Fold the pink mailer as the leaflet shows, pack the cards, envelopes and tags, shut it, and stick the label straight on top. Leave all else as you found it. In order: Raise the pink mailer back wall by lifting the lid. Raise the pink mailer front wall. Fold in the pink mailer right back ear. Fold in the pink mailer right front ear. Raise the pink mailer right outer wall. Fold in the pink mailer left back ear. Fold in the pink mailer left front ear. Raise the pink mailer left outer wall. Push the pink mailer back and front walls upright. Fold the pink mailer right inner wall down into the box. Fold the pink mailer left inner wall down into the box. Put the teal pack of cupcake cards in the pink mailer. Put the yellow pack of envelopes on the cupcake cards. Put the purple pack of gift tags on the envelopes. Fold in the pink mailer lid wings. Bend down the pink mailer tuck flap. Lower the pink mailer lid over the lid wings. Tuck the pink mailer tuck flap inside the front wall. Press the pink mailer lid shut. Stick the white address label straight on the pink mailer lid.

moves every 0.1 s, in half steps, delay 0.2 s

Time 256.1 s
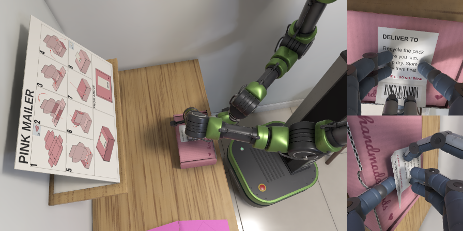C565 R522762359418556487444417493018t500481645i512515647m488515647e614715430 L509765358496600499486500599034t500526646i512475647m488475647e598704324

R510500503t500501500
Rt500501500
R510498503
R510498503t500502500
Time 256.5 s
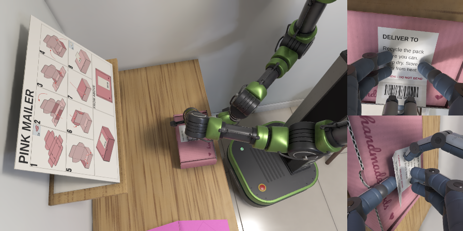C565 R523763359418556487445417493017t500482646i512516647m488515647e614715431 L509765358496600500486500599034t500526646i512475647m488475647e598704324

Lt500502500
R510500503
R509498502t500502499
R510498500t500502499
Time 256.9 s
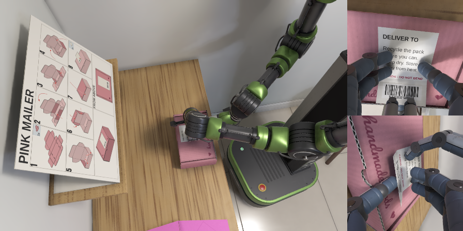C565 R523763359418556487445417493017t500482646i512516647m488515647e615715431 L509765358496600499486500599034t500526645i512475647m488475647e598705324

R510498500t500502499
R512498501
Rt500503498
R510498503
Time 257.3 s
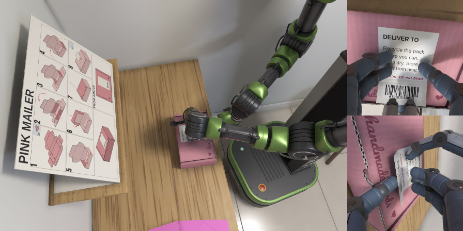C565 R524763359418556487445417493016t500482646i512516647m488515647e615715432 L509765358497600499486500599034t500526645i512475647m488475647e598704324

R510498503 Lt500501501
R512498501t500503498
R512498501
R512498501 Li500499500
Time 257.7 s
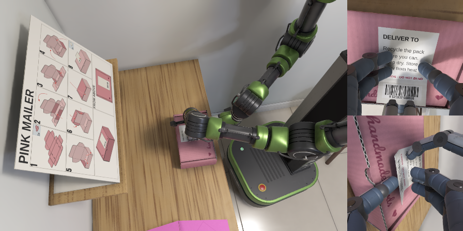C565 R524763359418556487445417493016t500483646i512516647m488515647e615715432 L509765358497600499486500599034t500526645i512475647m488475647e598705324

R512498501
R510498503
R506500502t500499501
R507500500 Li500501500
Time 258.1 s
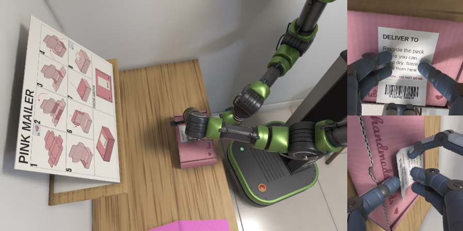C565 R526762360418556487445417493013t500485644i512516647m488515647e615715433 L509765358496600499486500599034t500526646i512474647m488475647e598704324

R512498501t500498501
R515496503
R518494503
R519494504 Lm500499500
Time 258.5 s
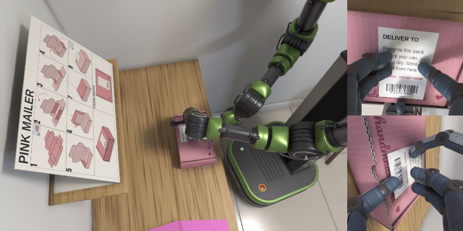C565 R527762360418556487444417493015t500484645i512516647m488515647e616715434 L509765358496600499486500599034t500526646i512475647m488475647e598704324

Lm500499500
R509498502 Lm500499500
Lm500500501
hold
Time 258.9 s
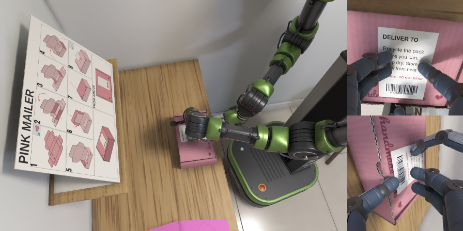C565 R530762360418556487444417493015t500483645i512516647m488515647e616714436 L509765358496600500486500599034t500526646i512475647m488475646e598704324

hold
hold
hold
hold
hold
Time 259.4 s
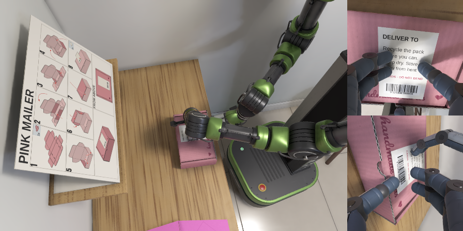C565 R530762360418556487444417493015t500483645i512516647m488515647e616714436 L509765358496600500486500599034t500526646i512475647m488475647e598704324

R515496503500502500500t500492500i500508500m500509500
R528492506501502498500t500488500i500512500m500513500 L504512498t500506500i500495500m500496500
R538488509 L504500498t500507500m500495500
R540486513501502498500t500493500m500507500 L506486499t500508500i500494500m500494500
R535482526499502502500 L513476502t500507501i500494501m500494501
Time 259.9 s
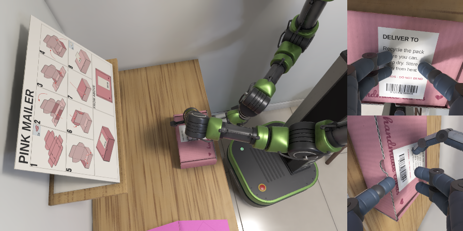C565 R533761361418557488444418493034t500474645i512525647m488525647e617714438 L509765358496600500486500599036t500527645i512474646m488475646e598705324

R531480543499502504500 L522468504500502500500t500503500i500498500m500497500
R526478556500500507500 L535474506t500498500i500501500m500501500
R520478560498500509500 L547482507t500497500
R512484544 L554492508t500497500
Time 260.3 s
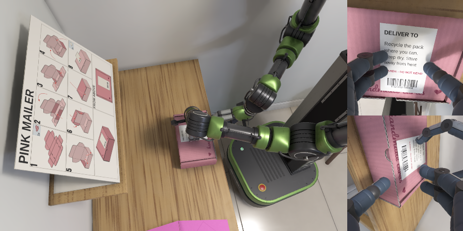C565 R537758366418556489445417494040t500471645i512527647m488528647e620711444 L511762358497600499486500599047t500533646i512469647m488470647e601706324

L557498507
R503496510 L545504506
L530510503
L517516500
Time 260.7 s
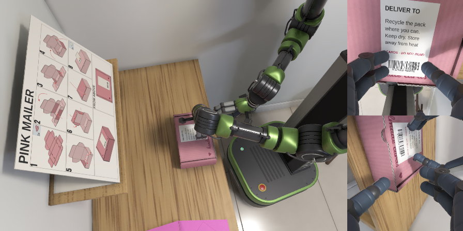C565 R539756372416553488447415494040t500471645i512527647m488528647e624709449 L519761359496600499486500599043t500531646i512471647m488471647e608709323

L510518500
L507520500
L504520501
L503520500
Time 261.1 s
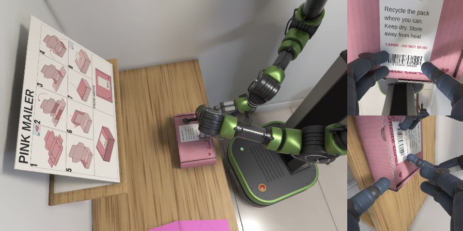C565 R539756372416553488447415494040t500471645i512527647m488528647e624709449 L521764359497600499486500599043t500531646i512471647m488471647e610710323

L501518498
L501514498
L501508498t500504500i500496500m500495500
L501496498t500511500i500490500m500489500
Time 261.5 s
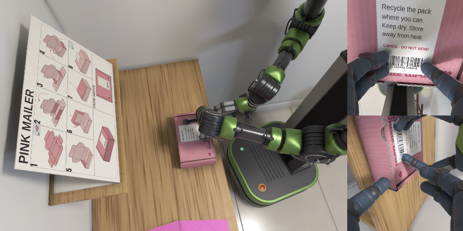C565 R539756372416553488447415494040t500471645i512527647m488528647e624709449 L521766359496600500486500599043t500530645i512471646m488471646e609710323

L501478496t500512500i500488500m500487500
L503456485t500512500i500488500m500488500
L506436472t500503500i500496500m500496500
L510424460t500499500i500501500m500501500
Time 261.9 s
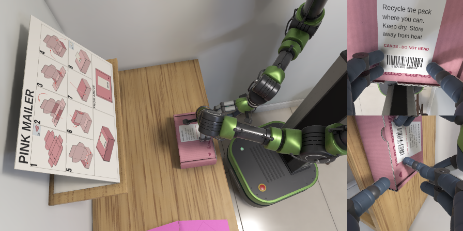C565 R539756372416553488447415494040t500471645i512527647m488528647e624709449 L521764359497600499486500599064t500541645i512461646m488460646e610710323

L510424456t500497500m500503500
L509442464
hold
Lt500499500
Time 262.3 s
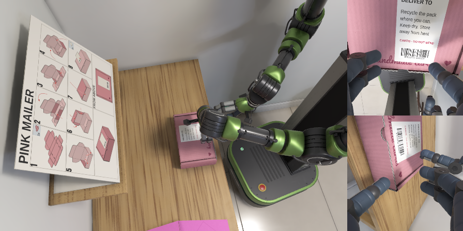C565 R539756372416553488447415494040t500471645i512527647m488528647e624709449 L522753353496600500486500599062t500540645i512461646m488461646e610711321

hold
hold
hold
hold
hold
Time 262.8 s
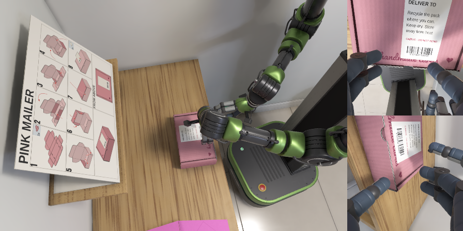C565 R539756372416553488447415494040t500471645i512527647m488528647e624709449 L522751352497600499486500599061t500539645i512461646m488461646e610711320

hold
R504498498
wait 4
R503490500e500492500 L503490500e500492500
R502476501e500476500 L503474500e500476500
R502456501e500460500 L503454500e500458500
R503438500e500448500 L503438500e497446500
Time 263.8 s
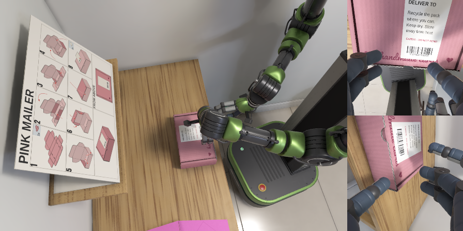C565 R539756372416553489447415494040t500471645i512527647m488528647e624708449 L522751352497600499486500599061t500539645i512461646m488461646e610710320

R503430500e500442500 L503430500e497442500
R503432500e498442499 L503432500e497440500
R503436500e498442499 L501436498e497440500
R503442500e498442499 L501440498e500442500
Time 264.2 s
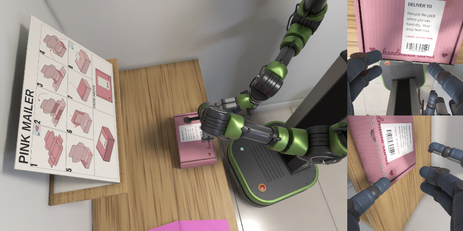C565 R539747372416553488447415494040t500471645i512527647m488528647e624700449 L522742352497600499486500599061t500539645i512461646m488461646e610701320

R501442498e498442499 L501442498e500442500
R501448498e498442499 L503446500e500442500
R503460500e498448499 L503460500e503448500
R503476500
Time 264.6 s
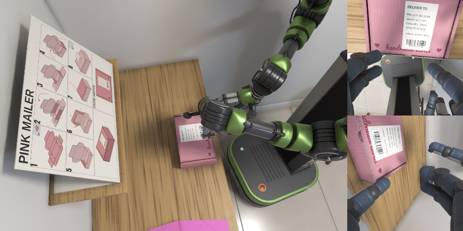C565 R539738372416553488447415494040t500471645i512527647m488528647e624691449 L522733352497600499486500599061t500539645i512461646m488461646e610692320

hold
hold
hold
hold
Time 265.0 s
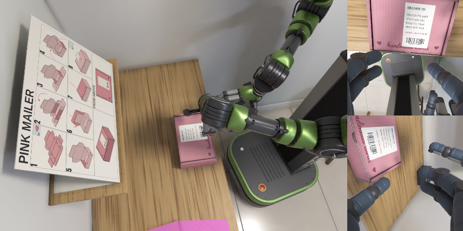C565 R539734372416553489447415494040t500471645i512527647m488528647e624687449 L522729352497600499486500599061t500539645i512461646m488461646e610688320

hold
hold
hold
hold
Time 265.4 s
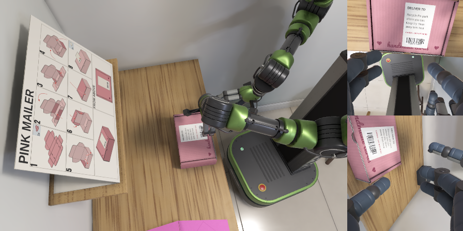C565 R539734372416553488447415494040t500471645i512527647m488528647e624687449 L522729352497600499486500599061t500539645i512461646m488461646e610688320

hold
hold
hold
hold
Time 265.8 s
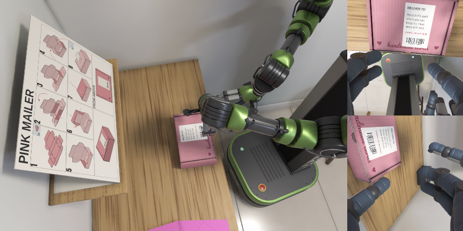C565 R539734372416553488447415494040t500471645i512527647m488528647e624686449 L522729352497600499486500599061t500539645i512461646m488461646e610688320

done
